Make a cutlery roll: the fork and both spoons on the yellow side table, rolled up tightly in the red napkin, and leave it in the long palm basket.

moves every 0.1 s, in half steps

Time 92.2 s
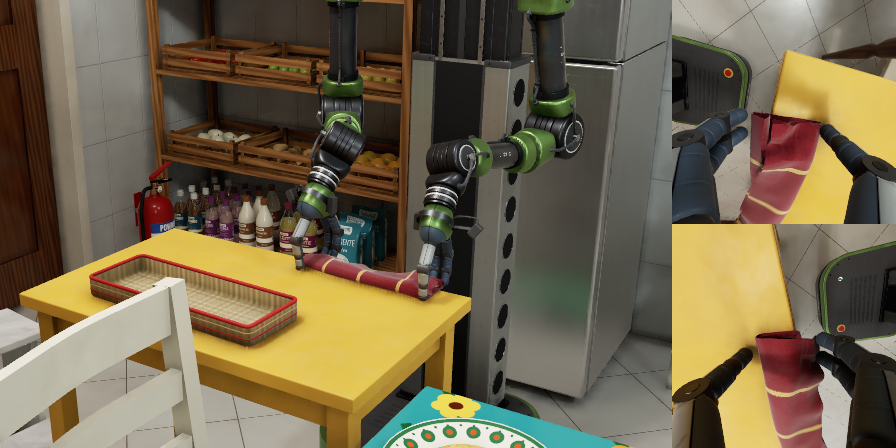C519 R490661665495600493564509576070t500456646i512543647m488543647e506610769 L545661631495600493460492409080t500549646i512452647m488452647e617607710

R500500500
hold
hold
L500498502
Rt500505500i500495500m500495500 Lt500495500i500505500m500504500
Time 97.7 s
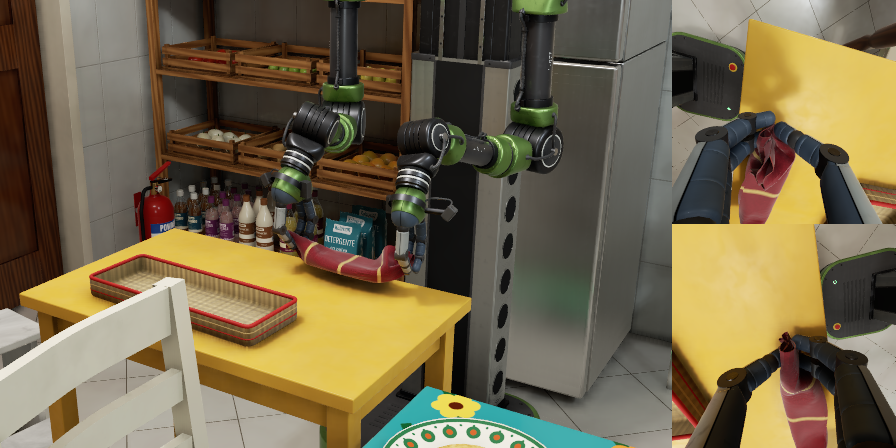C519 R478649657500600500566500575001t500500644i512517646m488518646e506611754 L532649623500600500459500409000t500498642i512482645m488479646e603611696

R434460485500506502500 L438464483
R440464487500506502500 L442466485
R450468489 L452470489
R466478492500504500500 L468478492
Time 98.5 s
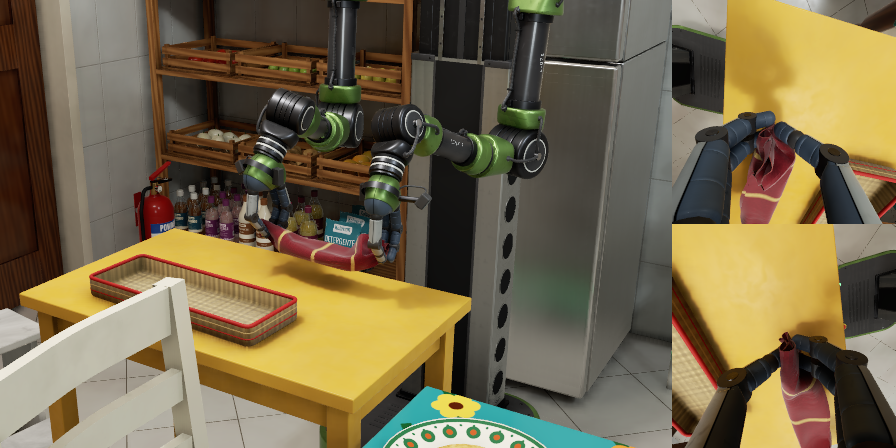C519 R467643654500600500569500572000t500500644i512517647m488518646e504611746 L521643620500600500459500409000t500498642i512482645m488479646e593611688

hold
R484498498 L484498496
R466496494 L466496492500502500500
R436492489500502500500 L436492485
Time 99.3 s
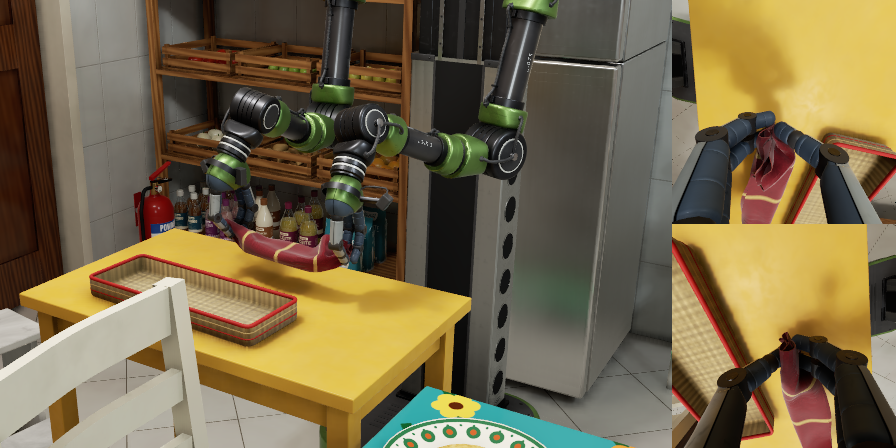C519 R448641650500600500571499570000t500500644i512517647m488518646e499610738 L502642615500600500457500410000t500498642i512482645m488479646e580609679

R396488479498504502500 L396486473
R398490475 L398488469500502502500
R400490467500504500500 L400490465
R406494455 L403494453
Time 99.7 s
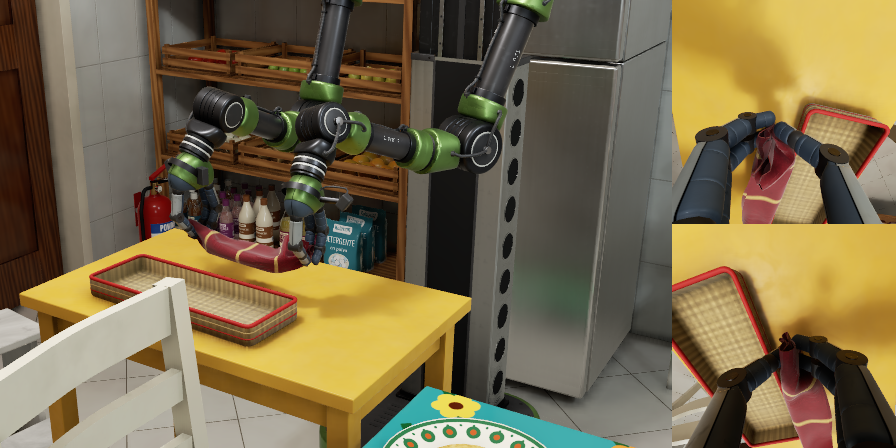C519 R431640646500600500572500569000t500500644i512517647m488518646e491607729 L485640610500600501456501410000t500498642i512482645m488479646e566604671

R411496443 L409496443498502502500
R417498435 L415498433
R423500431 L421500431
R429510435 L429510433
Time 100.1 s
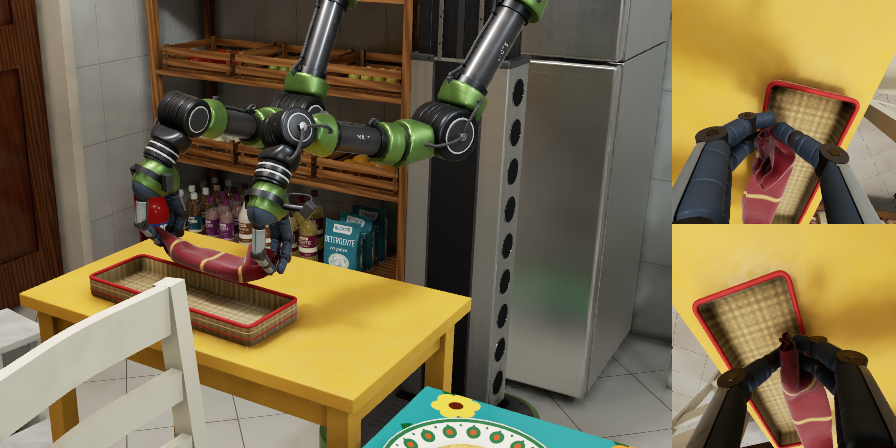C519 R419640637501600500573499569000t500500644i512517647m488518646e481601718 L472640601500600500455500411000t500498642i512482645m488479646e553595663

R439522443 L437520439
R456540458 L453538452
R474552472 L470552468
R488558486 L486560484
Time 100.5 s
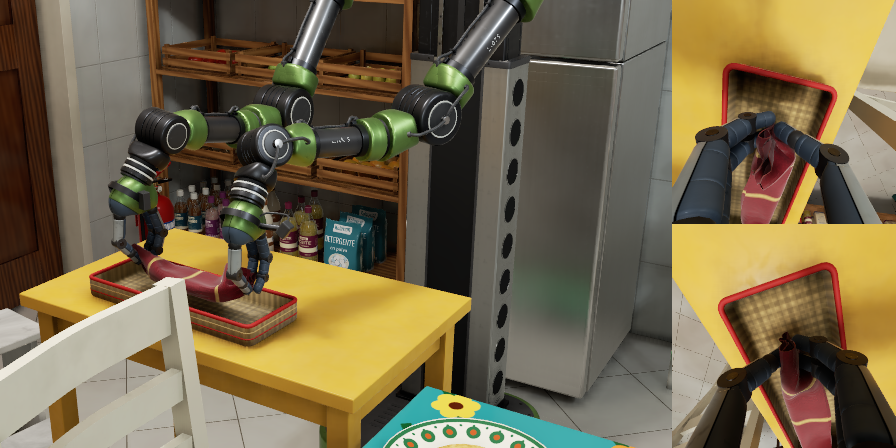C519 R410646628501600501573499569000t500500644i512517647m488518646e474595710 L463646592500600500455500411000t500498642i512482645m488479646e543585656

R498556496 L498560496
R504550504 L504552502
R506542508 L506544508500500500500
R506532508 L506532508
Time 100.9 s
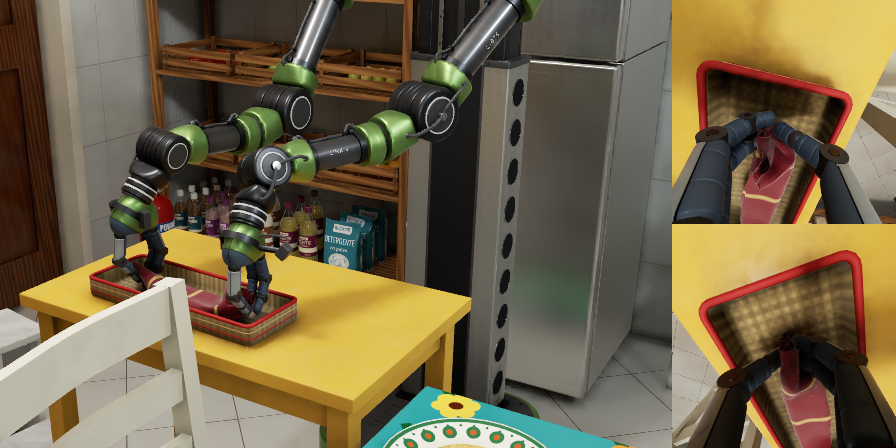C519 R410656628500600500573500569000t500500644i512517647m488518646e474595710 L462656591500600500455500411000t500498642i512482645m488479646e542583654

R506522508 L506522508
R504512506 L506512506
R504506504
hold
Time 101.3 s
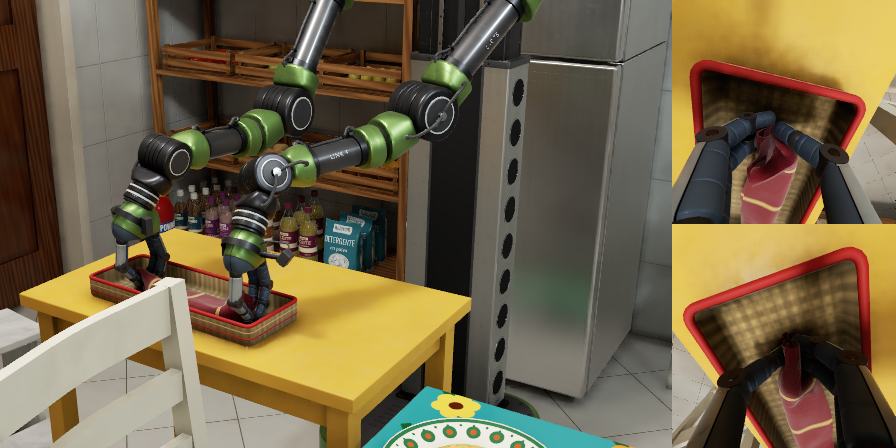C519 R410658629500600500573500569000t500500644i512517647m488517645e475595711 L463658592500600500455500411000t500498642i512482645m488479646e542583655

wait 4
R502496502 L504498502
R504496502
hold
L504496502
hold
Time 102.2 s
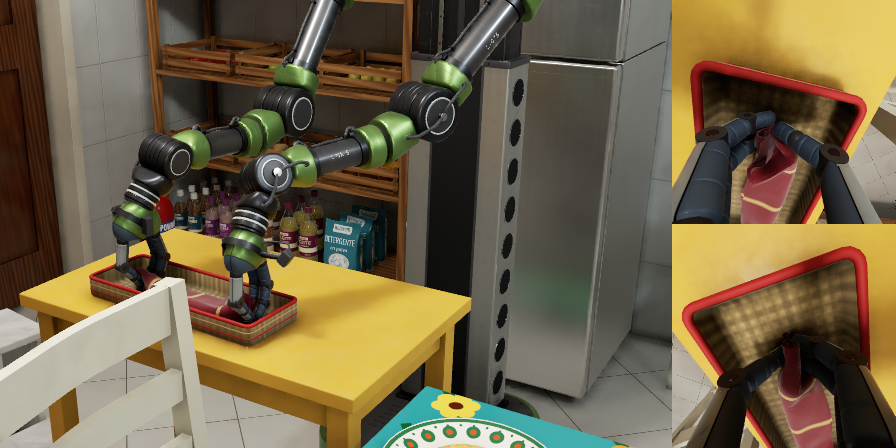C519 R411658629500600500573500569000t500500644i512517647m488517645e475596711 L463658592500600500455500411000t500498642i512482645m488479646e542584655

hold
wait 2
Rt500498499i500496498m500498499 Lt500503501i500499501m500504499
Rt500485502i500503500m500504501 Lt500518503i500496501m500499500
Rt500476502i500508500m500507501 Lt500525503i500493502m500496500
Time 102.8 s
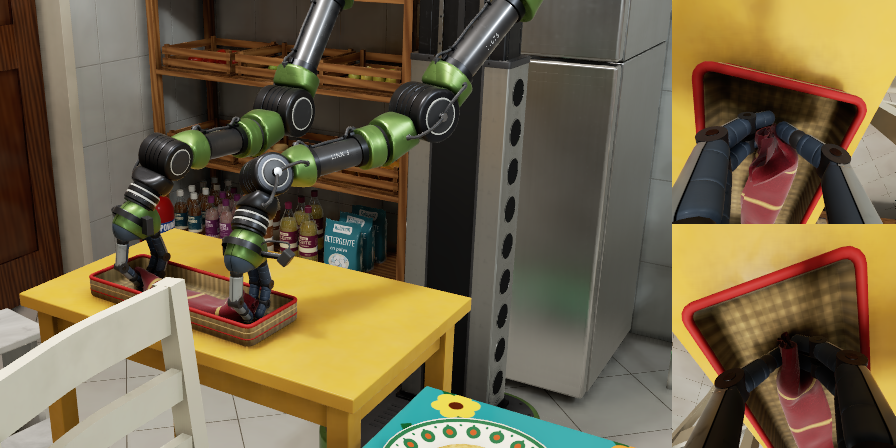C519 R411658629500600500573500569004t500495644i512516646m488517645e475596711 L463658592500600500455500411005t500503644i512481645m488480646e542584655

Rt500477502i500509501m500508502 Lt500524501m500495500
Rt500486501m500505501
Rt500495500 Lt500506500
Li500499500
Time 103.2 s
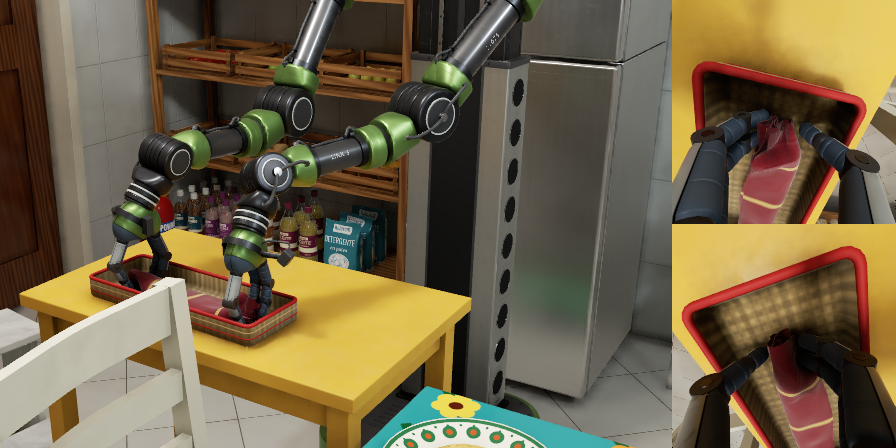C519 R411658629500600500573500569034t500474646i512525647m488525647e475596711 L463658592500600500455500411034t500526645i512475647m488475646e542584655

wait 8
R500496502
R498492504 L506492500
R494486506 L508488498
R490480508 L510480496
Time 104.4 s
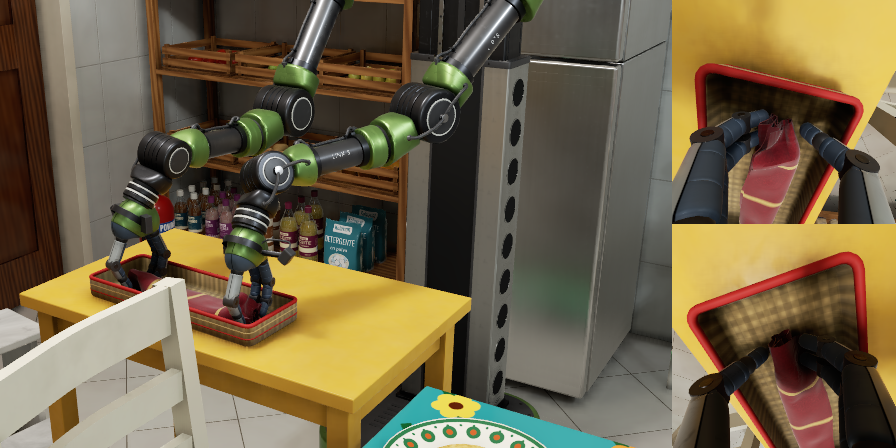C519 R410657629500600500573500569034t500474646i512525647m488525647e475596711 L463657592500600500455500411034t500526645i512475647m488475646e542584655

R488476510 L512476496
R486472512 L514468494
R486468512500502500500 L516462494
R486458512500504502500 L516450492
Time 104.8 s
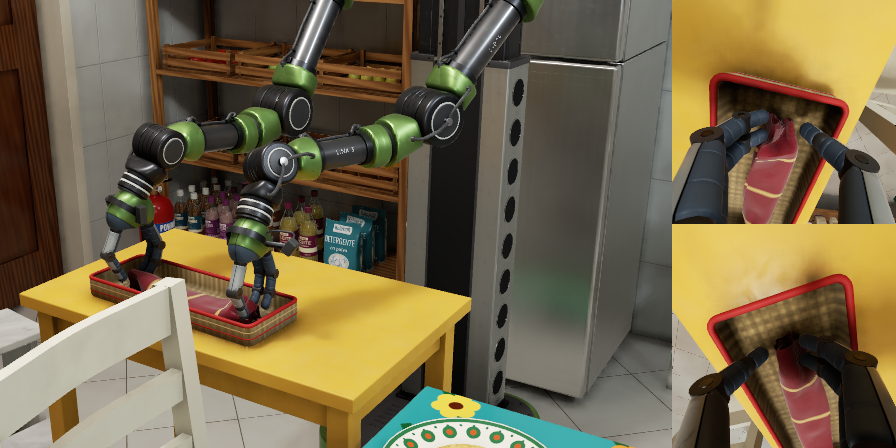C519 R408654631500600500573500568034t500474646i512525647m488525647e474596712 L465653591500600500455500411034t500526645i512475647m488475646e544586655

R486444510 L518440492
R488432512500506502500 L520428494
R490424516500506500500 L526424500500498500500
R496420534500508500500 L538422516500492500500
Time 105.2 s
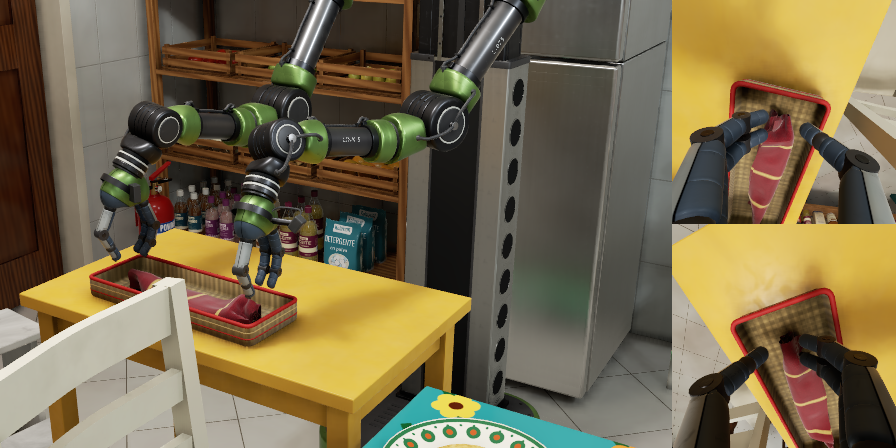C519 R405642633499600500575501566034t500474646i512525647m488525647e473595712 L468641590500600500455500410034t500526645i512475647m488475646e547588656

R505422554500510500500 L554428533500486500500
R519432580500514500500 L571438553500480500500
R531444600500520498500 L581450569500476500500
R539454612500524498500 L587458579500472500500
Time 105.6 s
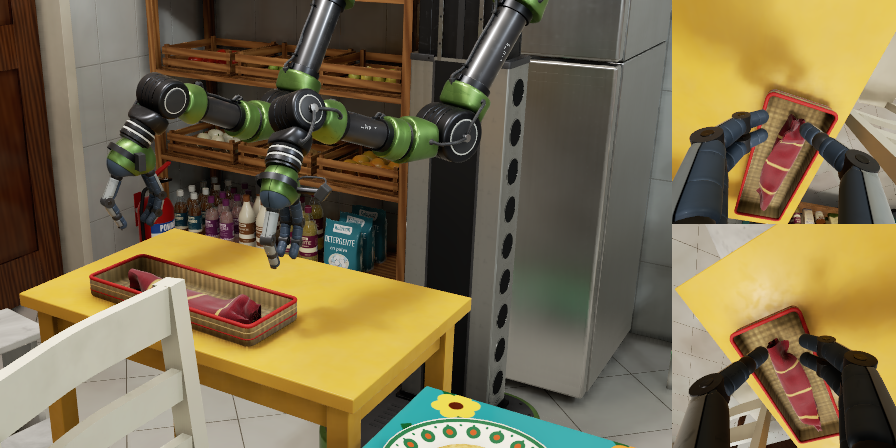C519 R408632645500600499580501560034t500474646i512525647m488525647e476599718 L479631598499600499465499406034t500526645i512475647m488475646e554595661

R541458618502528498500 L589462583502472498500
R543462618502530500500 L591462583502470498500
R543464614502530500500 L589464581502472498500
R537468600502526500500 L577470569500474498500
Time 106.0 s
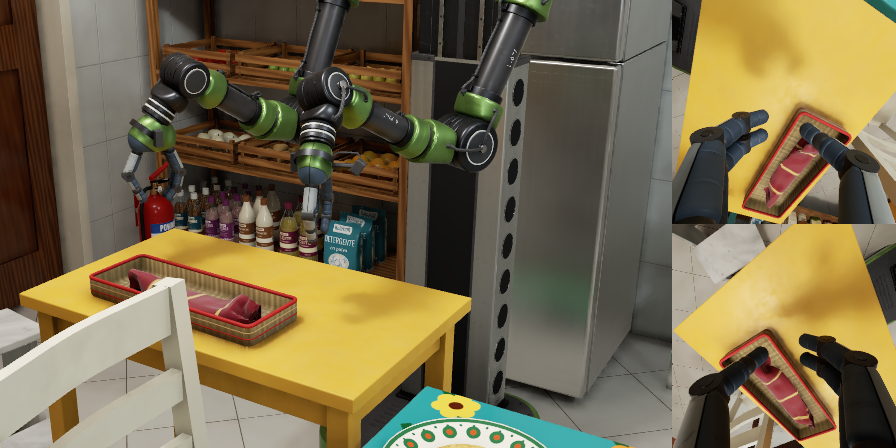C519 R414626664499600499589501546034t500474646i512525647m488525647e483605729 L493625611499600500481500402034t500526645i512475647m488475646e563602670

R529474580502520500500 L561476555500480498500
R519484550 L538486536
L518492518502494500500
R504498508500502498500
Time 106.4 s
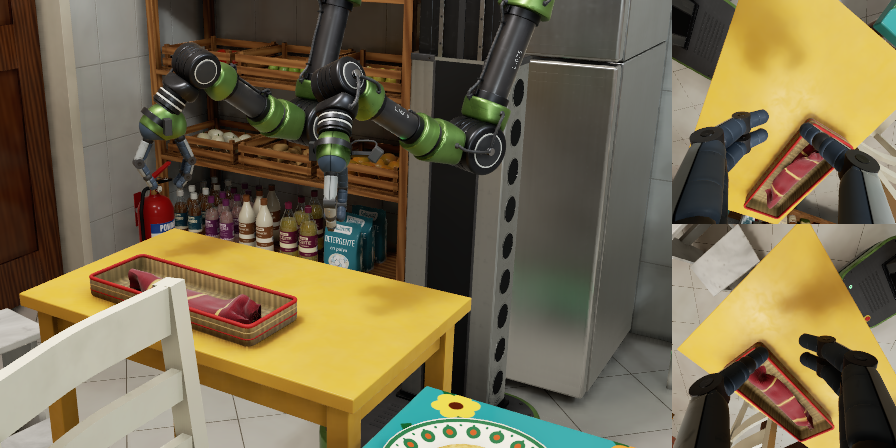C519 R417623672500600500592501540034t500474646i512525647m488525647e487608734 L499623617500600500488500401034t500526645i512475647m488475646e568605674

L502500500
hold
hold
hold
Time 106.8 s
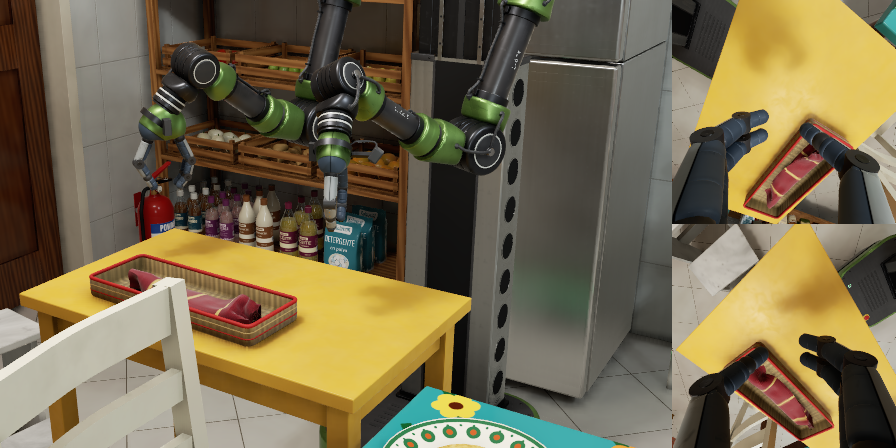C519 R417623672500600499592500539034t500474646i512525647m488525647e487608734 L499623617500600500488500401034t500526645i512475647m488475646e568605674

hold
R502498500
hold
hold
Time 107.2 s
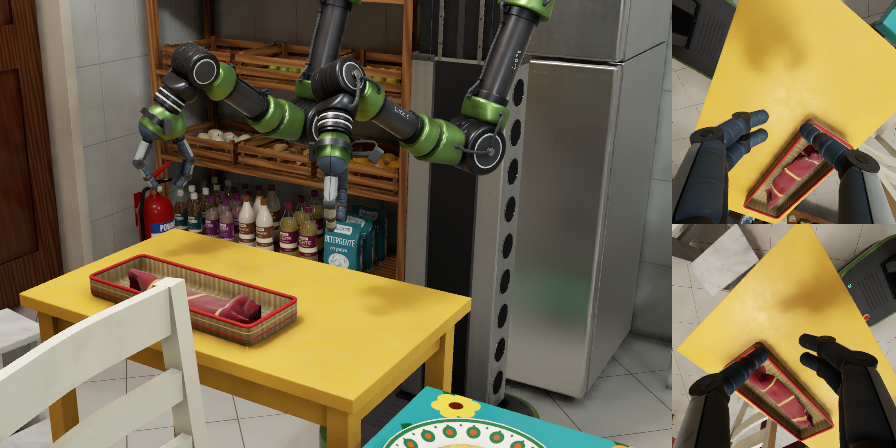C519 R417623672500600499592500539034t500474646i512525647m488525647e487608734 L499623617500600500488500401034t500526645i512475647m488475646e568605674

hold
hold
hold
hold
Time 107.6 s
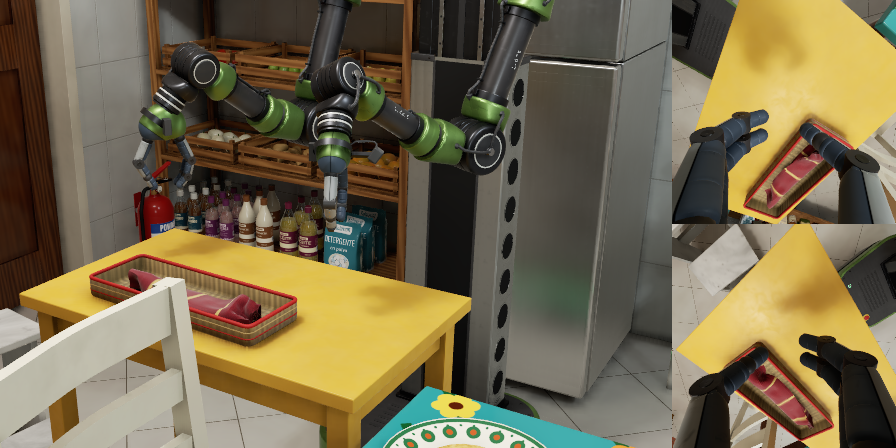C519 R417623672500600499592500539034t500474646i512525647m488525647e487608734 L499623617500600500488500401034t500526645i512475647m488475646e568605674

done
